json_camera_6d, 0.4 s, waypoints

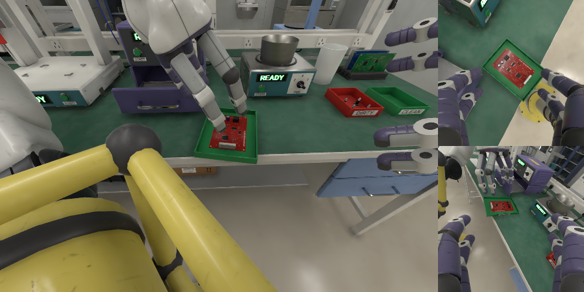R 296 -88 273, -67 -2 74, 45 -80 39, 202, tips 29 -117 235, 29 116 235, -29 116 235, -29 -116 235. L -24 -118 409, 36 53 77, 50 58 -64, 152, tips 29 89 235, 29 -89 235, -29 -89 235, -29 89 235. Camera 1125, 0 -71 -70
{"right": {"position": [0.296, -0.088, 0.273], "rotation": [-0.589, -0.598, -0.544, 0.453, -0.801, 0.390], "gripper": 0.202, "thumb": [0.029, -0.117, 0.235], "index": [0.029, 0.116, 0.235], "middle": [-0.029, 0.116, 0.235], "ring": [-0.029, -0.116, 0.235]}, "left": {"position": [-0.024, -0.118, 0.409], "rotation": [0.786, -0.615, 0.058, 0.505, 0.585, -0.635], "gripper": 0.152, "thumb": [0.029, 0.089, 0.235], "index": [0.029, -0.089, 0.235], "middle": [-0.029, -0.089, 0.235], "ring": [-0.029, 0.089, 0.235]}}

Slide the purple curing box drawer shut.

{"right": {"position": [0.296, -0.088, 0.273], "rotation": [-0.590, -0.598, -0.542, 0.453, -0.801, 0.390], "gripper": 0.202, "thumb": [0.029, -0.117, 0.235], "index": [0.029, 0.116, 0.235], "middle": [-0.029, 0.116, 0.235], "ring": [-0.029, -0.116, 0.235]}, "left": {"position": [-0.064, -0.127, 0.401], "rotation": [0.641, -0.724, 0.255, 0.728, 0.468, -0.501], "gripper": 0.152, "thumb": [0.029, 0.089, 0.235], "index": [0.029, -0.089, 0.235], "middle": [-0.029, -0.090, 0.235], "ring": [-0.029, 0.089, 0.235]}}
